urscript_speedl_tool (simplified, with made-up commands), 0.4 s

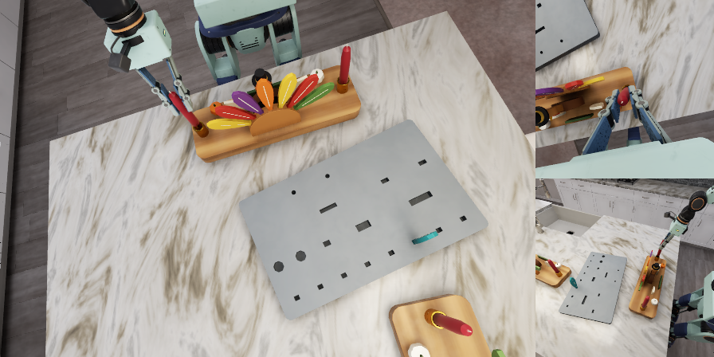R -292 524 362, 6 97 -25, -97 0 -24, 20. Camera 700, -17 94 31, 98 17 0

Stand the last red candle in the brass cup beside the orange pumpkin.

speedl(in_tool([-0.004, 0.003, 0.023, 0.01, -0.02, 0.00]), a=5)
rq_move(229)
